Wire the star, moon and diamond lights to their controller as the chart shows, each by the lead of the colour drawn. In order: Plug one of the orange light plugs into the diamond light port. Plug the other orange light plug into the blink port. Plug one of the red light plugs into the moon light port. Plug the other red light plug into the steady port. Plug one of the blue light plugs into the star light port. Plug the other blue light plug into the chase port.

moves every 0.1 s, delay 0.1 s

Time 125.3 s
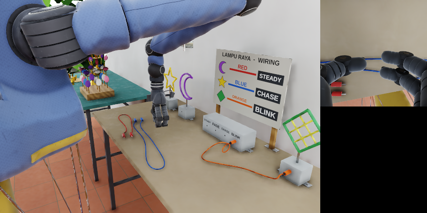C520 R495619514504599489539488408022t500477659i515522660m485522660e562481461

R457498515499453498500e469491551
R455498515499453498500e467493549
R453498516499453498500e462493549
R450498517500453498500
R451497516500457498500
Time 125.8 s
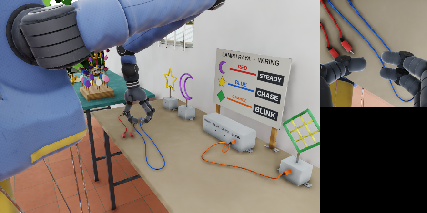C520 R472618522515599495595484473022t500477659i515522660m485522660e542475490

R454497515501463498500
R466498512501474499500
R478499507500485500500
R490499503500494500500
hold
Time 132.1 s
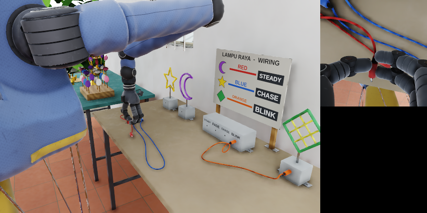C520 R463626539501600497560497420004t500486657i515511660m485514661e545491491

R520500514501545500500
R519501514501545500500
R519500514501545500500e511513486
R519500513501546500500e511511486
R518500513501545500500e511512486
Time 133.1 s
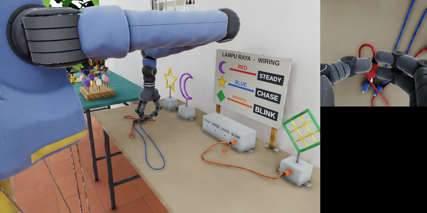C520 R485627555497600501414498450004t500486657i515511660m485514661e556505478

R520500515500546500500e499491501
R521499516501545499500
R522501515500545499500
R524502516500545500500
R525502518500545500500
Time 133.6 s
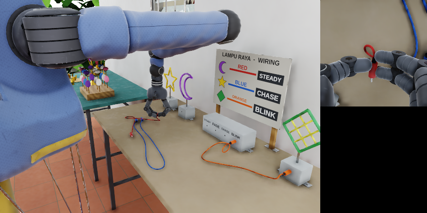C520 R496628563500600502405499532004t500486657i515511660m485514661e556506478

R527504517500542499500
R525505517500536499500e495487510
R520505513500521499500e495483510
R514501510
R507503502501501499500
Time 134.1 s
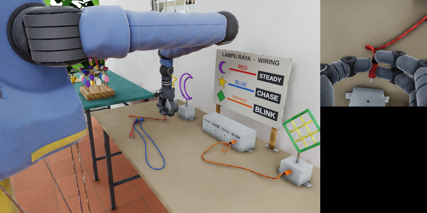C520 R510630572501600501446500584004t500486657i515511660m485514661e554506480

R503499500501500499500
hold
hold
hold
hold
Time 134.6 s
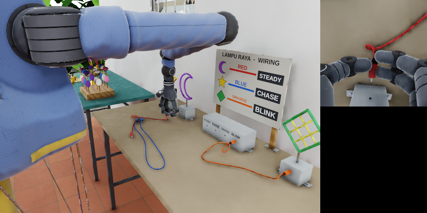C520 R512631573502600502447499585004t500486657i515511660m485514661e555507480

hold
R502499502
R506499505
R510499507499501501500
R513500509
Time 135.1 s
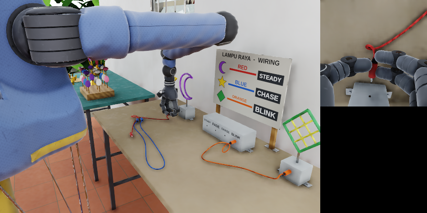C520 R514631574502600502447500585004t500486657i515511660m485514661e554507480

R514500510
R514499509500501500500
R511498507
R507498505500500500500
R504499503
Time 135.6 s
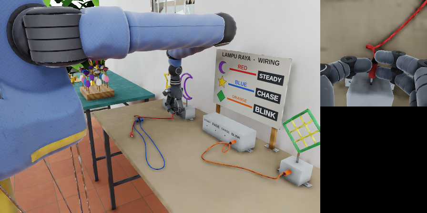C520 R521631579501600501448500585004t500486657i515511660m485514661e553508482

R503499502
R503499502
R503498502
R503498502
R504498503
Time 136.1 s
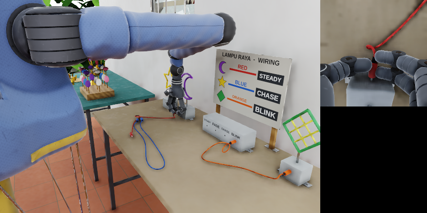C520 R523631580501600501448500585004t500486657i515511660m485514661e553508482

R505498503
R504498503
R505498503
R506498504
R506498504
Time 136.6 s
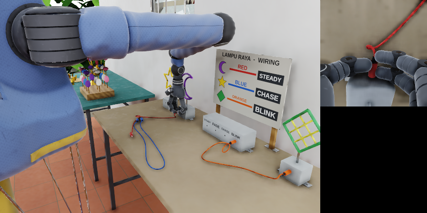C520 R524631581501600501448500585004t500486657i515511660m485513661e553508482

hold
R501498501
R499498500
hold
R498498500
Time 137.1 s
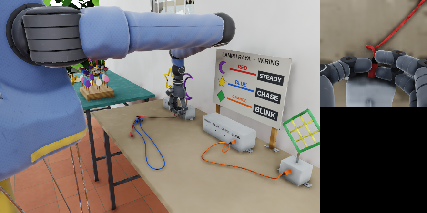C520 R525631581501600501448500585004t500486657i515511660m485513661e553508482

hold
hold
hold
hold
R498498500
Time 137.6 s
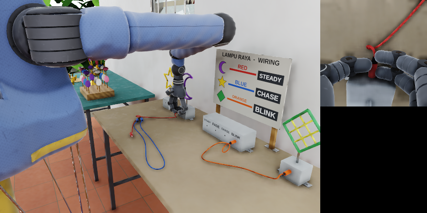C520 R525631581501600501448500585004t500486657i515511660m485513661e553508482

hold
hold
Rt500511494i500490494m500488493
Rt500504497i500498497m500496496
Rt500495501i500507499m500505499
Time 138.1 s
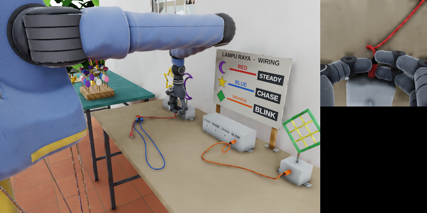C520 R525631581501600501448500585004t500486657i515511660m485513661e553508482

Rt500491502i500510500m500508499
R498498500t500491502i500510500m500509500
Rm500506500
Rt500498500i500502500m500502500
hold
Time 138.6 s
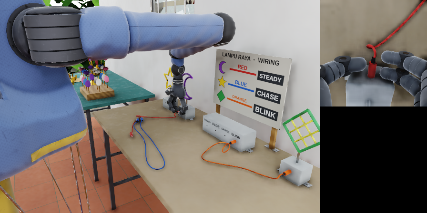C520 R525631581501600501448500585024t500476659i515522660m485522660e553508482

R497494499t500501500
R493485497
R486477491500493500500e498466502
R476475484500480500500e498459499
R470478480500467500500e499470497
R470490478499459500500e500485496
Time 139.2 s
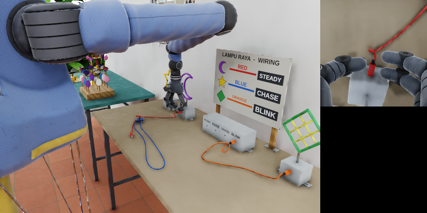C520 R520623578501600501437499578022t500477659i515522660m485522660e553496481

R474491482499455500500e499482498
R475497482499453500500e497485501
R475497483499453500500e500492498
R477497483499454500500
R478498484499454500500
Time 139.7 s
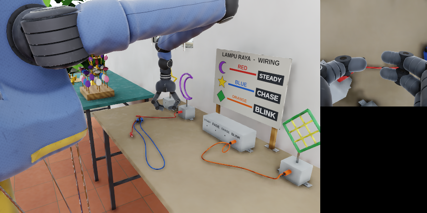C520 R506620567501600501400501507022t500477659i515522660m485522660e553487480

R479498485499454500500
R479498486499454500500e495485503
R480498486499454500500e494484504
R479498485499454500500e494486504
R480498485500454500500e494487504
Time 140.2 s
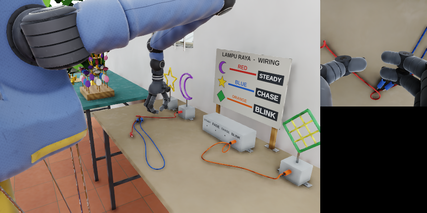C520 R495619559500600500430500428022t500477659i515522660m485522660e550479481

R480498486500454500500e493487505
R480498486499454500500e492486506
R479498486499453500500e491485506
R480498486500454500500e492487505
R479497485500454500500e491487506
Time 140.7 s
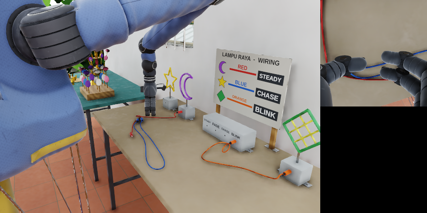C520 R485619551500600500509500400022t500477659i515522660m485522660e545471484

R479498484500454500500e489486507
R479498485500454500500
R477498484499454500500
R476498483499454500500
R475498483500454500500e487488509
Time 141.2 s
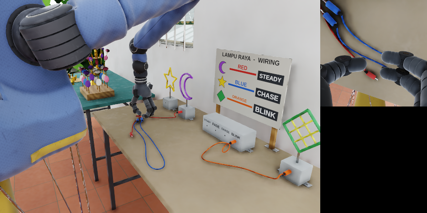C520 R475619542501600500582499442022t500477659i515522660m485522660e539463488

R475498482500455500500e487488509
R475498481500459500500e487490509
R478498483499467500500
R483498488499478500500
R490499494500488501500
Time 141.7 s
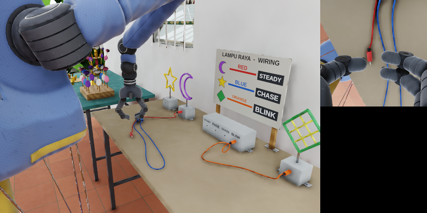C520 R463618532501600500599499516022t500477659i515522660m485522660e531456494

R495499498500495501500
hold
hold
hold
hold
hold
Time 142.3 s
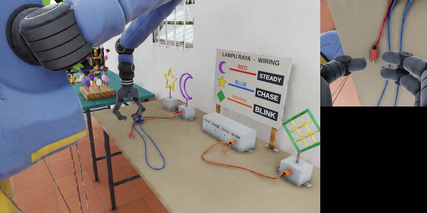C520 R460618531500600500596500527022t500477659i515522660m485522660e530456494

R500500499
hold
hold
hold
R498508500
R499518500500499499500e509527505
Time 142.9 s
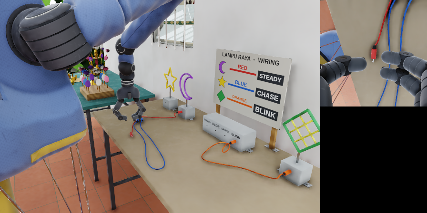C520 R461618531500600500596500527022t500477659i515522660m485522660e530456494

R500529500500497499500e517542504
R501535500501496500500e514545505
R500535499e512545504
R499528499e513544500
R499518500e510532498
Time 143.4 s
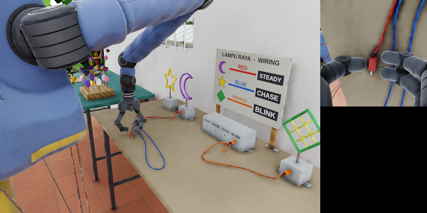C520 R461635531500600500595500531022t500477659i515522660m485522660e536475497

R499510500e505517499
R498504499
hold
hold
R500499500
hold
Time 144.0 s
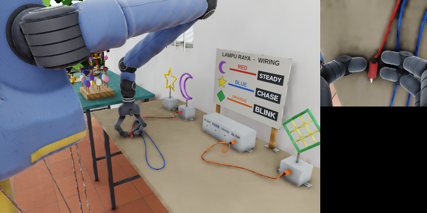C520 R461639530500600500595500531022t500477659i515522660m485522660e538484497

hold
Rt500505500i500495500m500495500
hold
Ri500495500
Rt500503500i500496500m500495500
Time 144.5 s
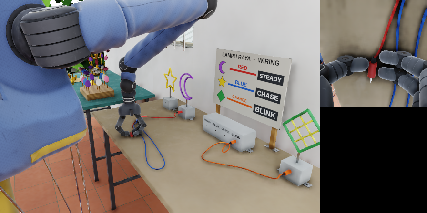C520 R461639530500600500595500531014t500481659i515518660m485518660e538484497

Rt500499499i500499500m500499500
Rt500504497i500496498m500496498
Rt500509494i500492496m500493496
Rt500509496
hold
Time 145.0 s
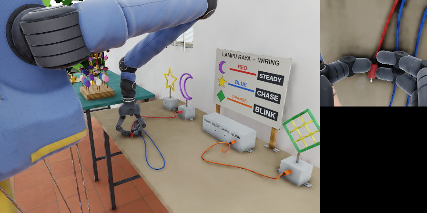C520 R461639530500600500595500531006t500485656i515513659m485514659e538484497

Rm500494498
Rt500504498i500495498
Rt500504499m500495499
Rt500503500i500496499m500496499
hold
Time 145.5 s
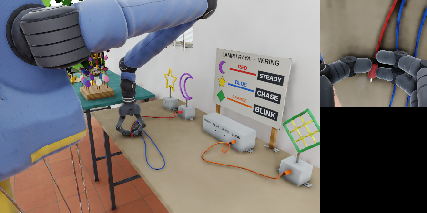C520 R461639530500600500595500531006t500486656i515514660m485514659e538484497

Rt500502500
Rt500501500i500497498m500497499
Rt500502499i500496498m500496499
Rt500507497i500493496m500493497
Rt500512494i500489494m500489495
